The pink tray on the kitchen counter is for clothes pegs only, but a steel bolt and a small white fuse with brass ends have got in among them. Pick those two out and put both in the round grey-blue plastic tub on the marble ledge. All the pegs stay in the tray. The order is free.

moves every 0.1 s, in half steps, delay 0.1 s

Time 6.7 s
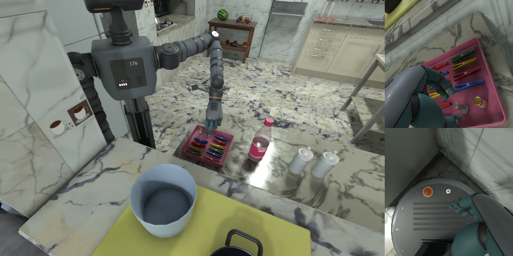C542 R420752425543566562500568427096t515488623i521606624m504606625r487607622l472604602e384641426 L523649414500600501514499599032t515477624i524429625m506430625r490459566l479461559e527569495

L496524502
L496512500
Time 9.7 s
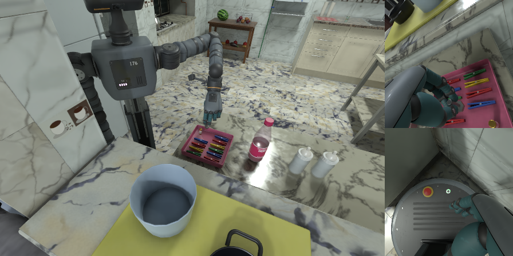C542 R419752425543566562500568427096t515488623i521606624m504606625r487607622l472604602e383641427 L518627404500600501510499599000t515461624i524444625m506449625r490459559l478460554e529570493

L471430430500492500500t501493497i499505498r500499498
L469430430500492500500t501492497i499506498m500501499l500499499
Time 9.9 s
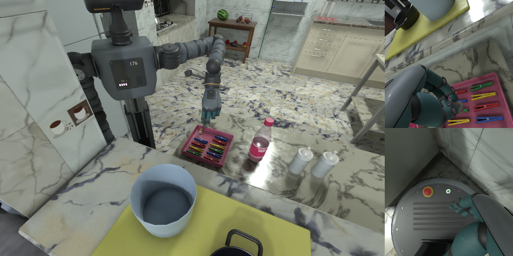C542 R420752425543566562500568427096t515488623i521606624m504606625r487607622l472604602e383641427 L515619397500600501507499600000t515461624i524444625m506449625r490458559l478459553e535572484

L470430432498492501500t500495499i499505499
L470432432498492501500t500496499
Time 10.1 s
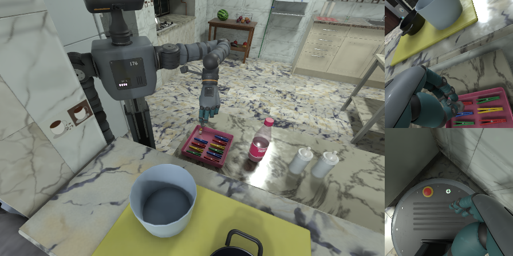C542 R420752425543566562500568427096t515488623i521606624m504606625r487607622l472604602e383641427 L512612389500600500504500600000t515461624i524444625m506449624r490458558l478459552e540573474

L469434429500492500500i498505498m500501500
L468436427500492500500e515484384
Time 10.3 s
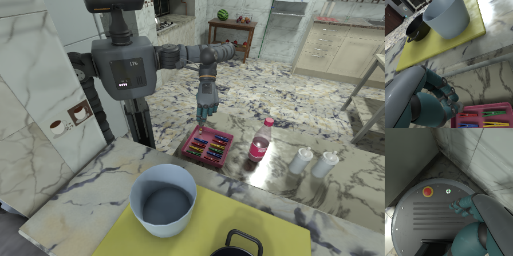C542 R420752425543566562500568427096t515488623i521606624m504606625r487607622l472604602e383641427 L509604381500600500501500600000t515461624i524444626m506449624r490458558l478459552e543573461

L464442424499492498500
L464446422499492498500
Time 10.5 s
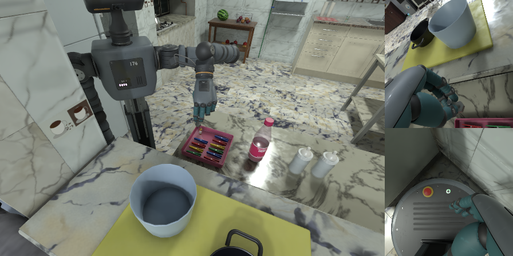C542 R420752425543566562500568427096t515488623i521606624m504606625r487607622l472604602e383641427 L505598373500600501498499600000t515461624i524444625m506449625r490458558l478459552e543570448

L462454418500494500500
L461460416498494501500
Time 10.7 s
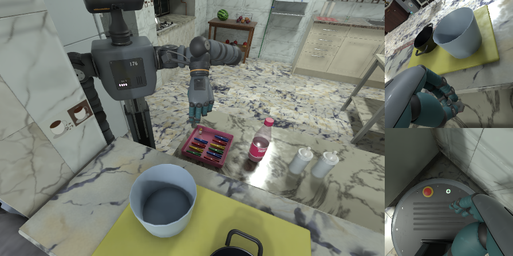C542 R420752425543566562500568427096t515488623i521606624m504606625r487607622l472604602e383641427 L501593363500600501496499600000t515461624i524444625m506449625r490458558l478459552e541568436

L462466414497492499500
L462470412499492498500
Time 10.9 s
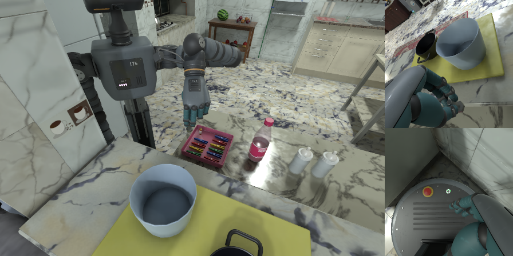C542 R420752425543566562500568427096t515488623i521606624m504606625r487607622l472604602e383641427 L497589354500600500492500600000t515461624i524444625m506449625r490458558l478459552e537565425

L459478411499492498500t501494498
L460484408497492499500t501493498i499506498
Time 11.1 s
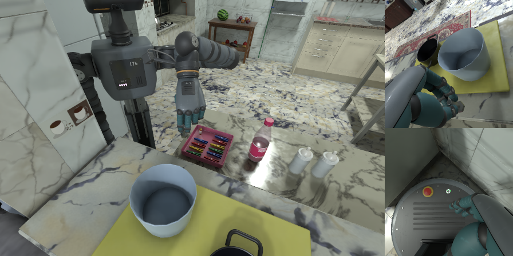C542 R420752425543566562500568427096t515488623i521606624m504606625r487607622l472604602e383641427 L493586344500600501489499599000t515461624i524444625m506449625r490458558l478459552e532562415

L460490408498494501500t501492498r500499499l500500499
L462496412498494501500t501493498m500501499e437484435
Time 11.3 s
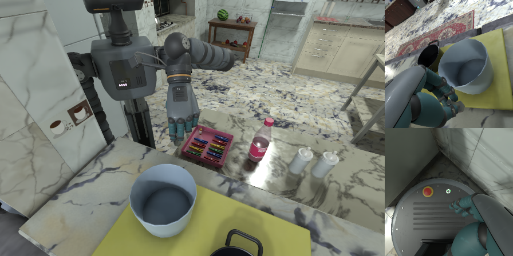C542 R419752425543566562500568427096t515488623i521606624m504606625r487607622l472604602e383641427 L489585333500600501487499599000t515461624i524444625m506449625r490458558l478459552e525561407

L465500419497494499500r500499498
L470500426497494499500i498507498m500502499
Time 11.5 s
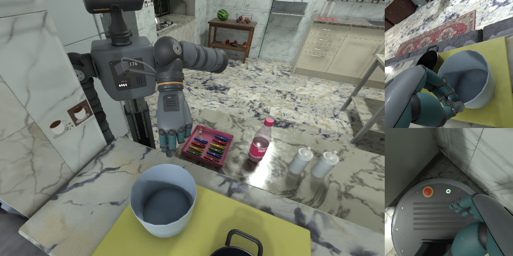C542 R419752425543566562500568427096t515488623i521606624m504606625r487607622l472604602e383642427 L485585324500600501484499599000t515461624i524444625m506449624r490457557l478459552e517559400

L474500437497496499500
L479500448497498499500
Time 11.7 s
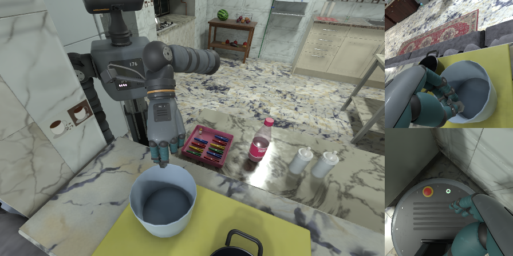C542 R419752425543566562500568427096t515488623i521606624m504606625r487607622l472604602e383642427 L482585317500600501482499598000t515461624i524444626m506449625r490457556l478459551e510558395

L484500461497498499500
L489500472498498501500t501496499i499506498m501500500
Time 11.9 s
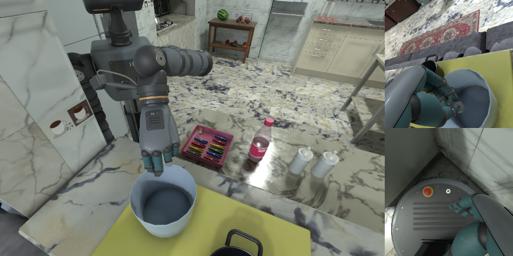C542 R419752425543566562500568427096t515488623i521606624m504606625r487607622l472604602e383642427 L480585312501600501482499598000t515461624i523444626m506449624r490457556l478459551e505558393

L495500487r500501501l501500501
Lr500501502
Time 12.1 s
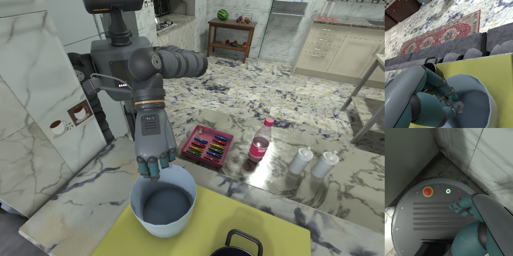C542 R419752425543566562500568427096t515488623i521606624m504606625r487607622l472604602e383642427 L479585310500600500481500598000t515461624i524444626m506449625r490457556l478459551e503558392

Lt500495498
hold
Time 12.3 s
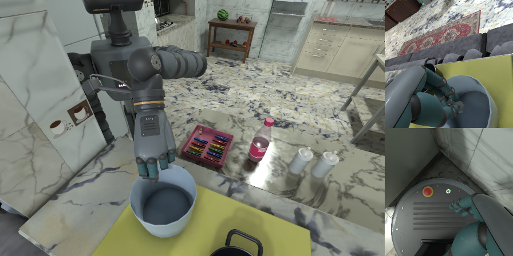C542 R419752425543566562500568427096t515488623i521606624m504606625r487607622l472604602e383642427 L479585310500600500481500598000t516461624i524444626m507449625r490458558l478459552e503558392

hold
hold
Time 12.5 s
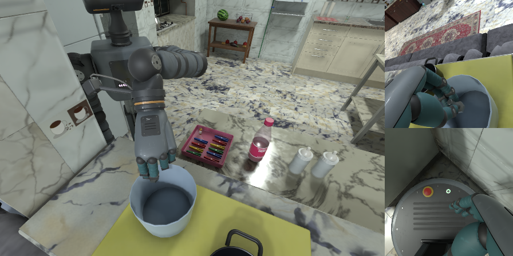C542 R419752425543566562500568427096t515488623i521606624m504606625r487607622l472604602e383642427 L479585310500600500481500598000t515462624i524444626m507449625r490458558l479459552e503558392

L500498504
L500498506
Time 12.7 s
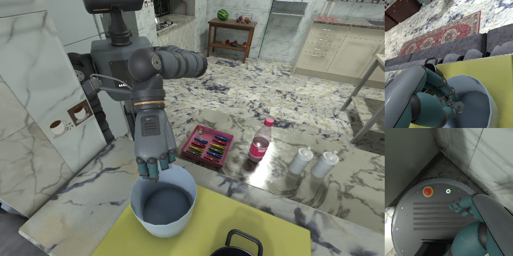C542 R419752425543566562500568427096t515488623i521606624m504606625r487607622l472604602e383642427 L479585310500600500481500598000t515462624i524444626m507449625r490458558l479459552e503558392

hold
L502500504
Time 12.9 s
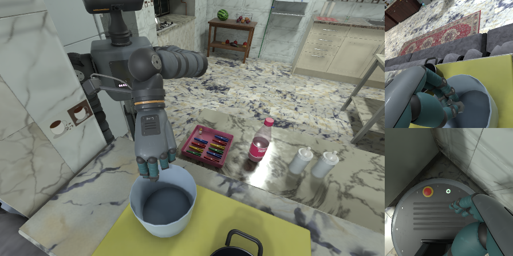C542 R419752425543566562500568427096t515488623i521606624m504606625r487607622l472604602e383642427 L479585310500600500481500598000t515462624i524444626m507449625r490458558l479459552e503558392

hold
hold
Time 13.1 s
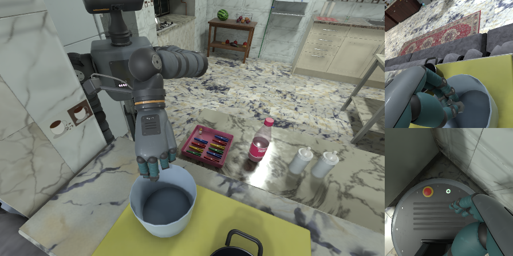C542 R419752425543566562500568427096t515488623i521606624m504606625r487607622l472604602e383642427 L479585310500600500481500598000t515462624i524444626m507449625r490458558l479459552e503558392

L499518498
L500538496
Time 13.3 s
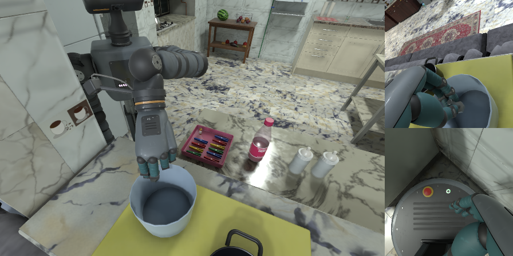C542 R419752425543566562500568427096t515488623i521606624m504606625r487607622l472604602e383642427 L479587310500600500481500598000t515462624i524444626m507449625r490458558l479459552e503559392

L503556490500498500500
L504564488
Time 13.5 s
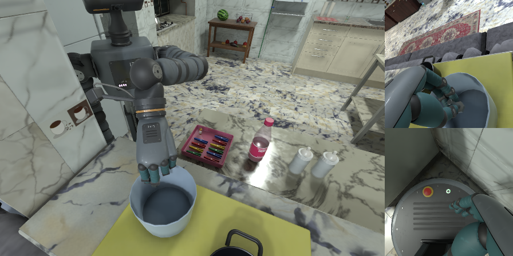C542 R419752425543566562500568427096t515488623i521606624m504606625r487607622l472604602e383642427 L479593309500600500481500598000t515462624i524444626m507449625r490458558l479459552e504562391

L502568488
L502566488e501530497
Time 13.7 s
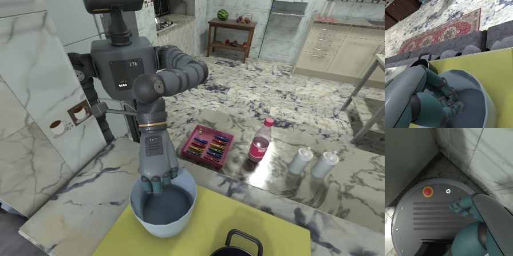C542 R419752425543566562500568427096t515488623i521606624m504606625r487607622l472604602e383642427 L480601307500600500480500598000t515462624i524444626m507449625r490458558l479459552e504566390

L503560490
L501552493
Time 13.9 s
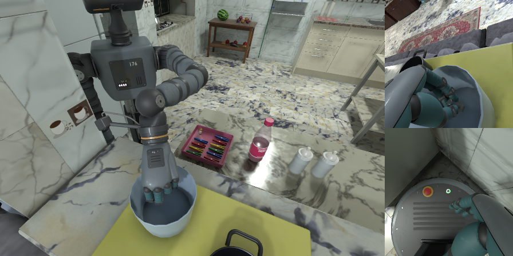C542 R419752425543566562500568427096t515488623i521606624m504606625r487607622l472604602e384641427 L480608305500600500480500598000t515462624i524444626m507449625r490458558l479459552e504569390

L500542494
L500534496
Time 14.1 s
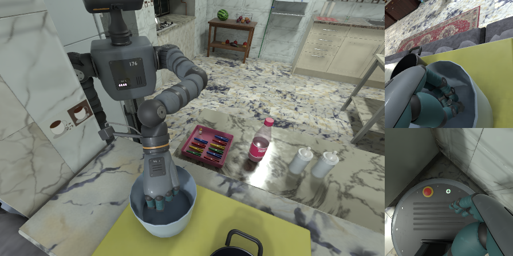C542 R419752425543566562500568427096t515488623i521606624m504606625r487607622l472604602e384641426 L480613304500600500480500598000t515462624i524444626m507449625r490458558l479459552e503572390

L501526497
L501518497
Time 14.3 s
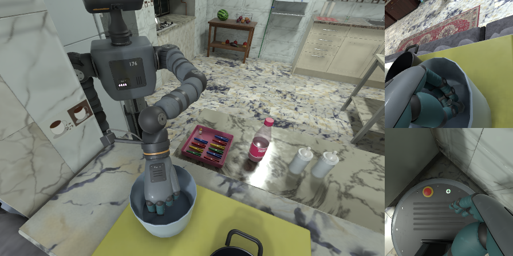C542 R419752425543566562500568427096t515488623i521606624m504606625r487607622l472604602e384641427 L480616304500600500480500598000t515462624i524444626m507449625r490458558l479459552e503573389

hold
hold
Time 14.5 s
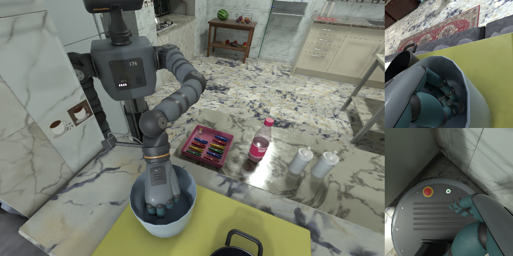C542 R419752425543566562500568427096t515488623i521606624m504606625r487607622l472604602e384641427 L480617303500600500480500598000t515462624i524444626m507449625r490458558l479459552e503574389

hold
hold
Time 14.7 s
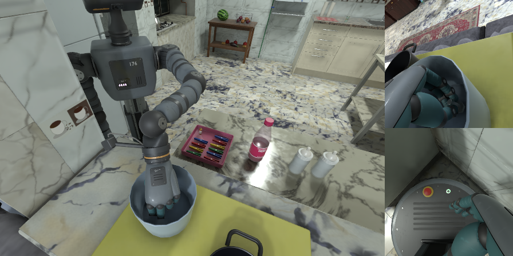C542 R419752425543566562500568427096t515488623i521606624m504606625r487607622l472604602e384641427 L480617303500600500480500598000t515462624i524444626m507449625r490458558l479459552e503574389

hold
hold
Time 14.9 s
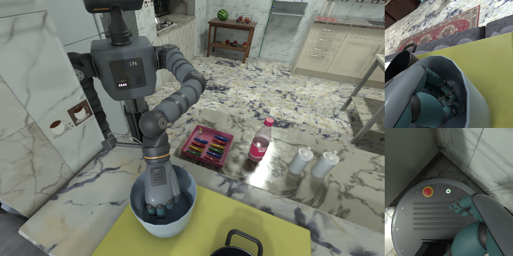C542 R419752425543566562500568427096t515488623i521606624m504606625r487607622l472604602e384641427 L480617303500600500480500598000t515462624i524444626m507449625r490458558l479459552e503574389

hold
Lt501498499i499503499
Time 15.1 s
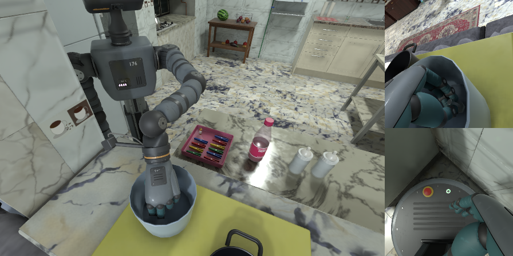C542 R419752425543566562500568427096t515488623i521606624m504606625r487607622l472604602e384641427 L480617303500600500480500598000t515462624i524444626m507449625r490458558l479459552e503574389

Lt499500500i500501500
Lt500501500i500499500m500499500
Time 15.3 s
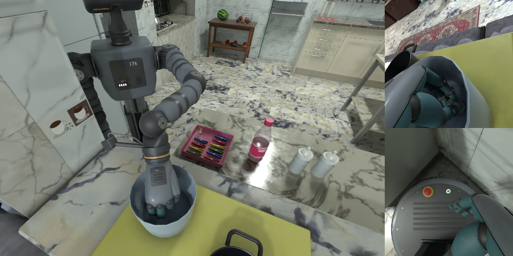C542 R419752425543566562500568427096t515488623i521606624m504606625r487607622l472604602e384641427 L480617303500600500480500598001t516462624i524444626m507449625r490458558l479459552e503574389

Lt500501500i500498500m500498500
Lt500502500i500498500m500496500
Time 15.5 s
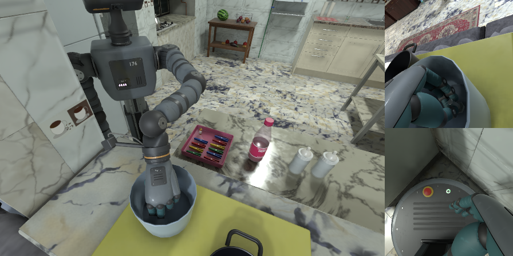C542 R419752425543566562500568427096t515488623i521606624m504606625r487607622l472604602e384641427 L480617303500600500480500598002t515463624i524443626m507449624r490458558l479459552e503574389

Lt500503500i500497500
Lt500508500i499492499m500487500r500501502l500501502
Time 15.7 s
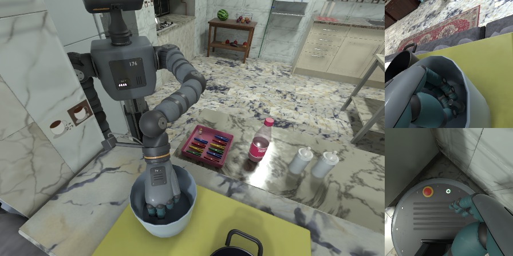C542 R419752425543566562500568427096t515488623i521606624m504606625r487607622l472604602e384641427 L480617303500600500480500598006t515464624i524441626m507446624r490458558l479459552e503574389

Lt500513500i499488499m500484501r500501505l501502503
Lt500510500m500486501r500501504l500502505
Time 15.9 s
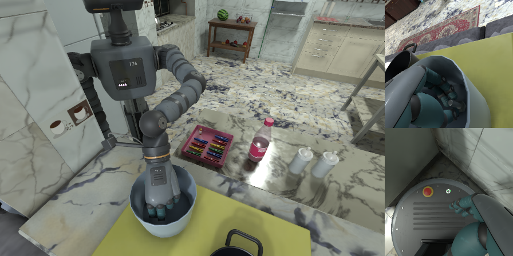C542 R419752425543566562500568427096t515488623i521606624m504606625r487607622l472604602e384641427 L480617303500600500480500598019t515470624i523435625m507437625r490459560l479460554e503574389

Li500494500r500500504
Lt500502500l500500503
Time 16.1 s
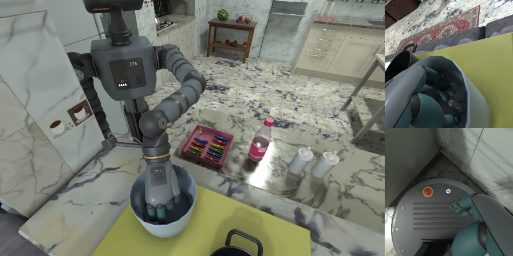C542 R419752425543566562500568427096t515488623i521606624m504606625r487607622l472604602e384641427 L480617303500600500480500598030t515476624i523430625m507431625r490459562l478461557e503574389

Lr500500502
Lr500500502l501500502
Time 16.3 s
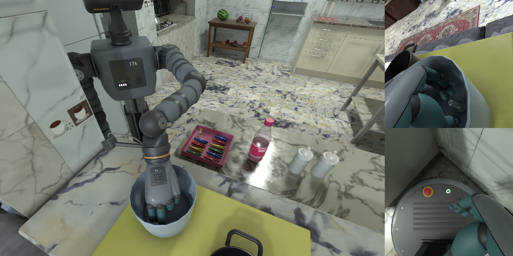C542 R419752425543566562500568427096t515488623i521606624m504606625r487607622l472604602e384641427 L480617303500600500480500598031t515476624i523430625m507430625r490459564l478461558e503574389

hold
L502496504r500501501l500500501
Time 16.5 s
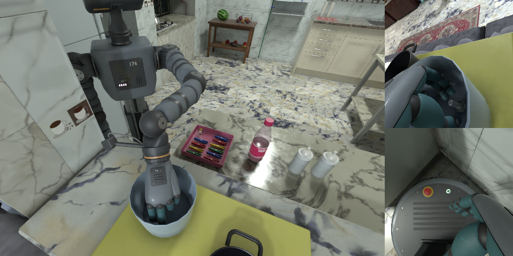C542 R419752425543566562500568427096t515488623i521606624m504606625r487607622l472604602e384641427 L480617303500600500480500598032t515477624i523430625m507430625r490459565l479461559e503574389

Lr500501501
L500484504
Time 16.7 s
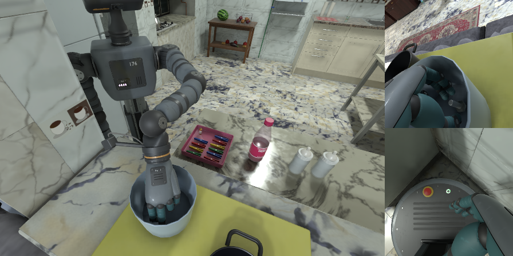C542 R419752425543566562500568427096t515488623i521606624m504606625r487607622l472604602e384641427 L480617303500600500480500598032t515477624i523430625m507430625r490459565l479461559e503574389

L499468509
L499448513
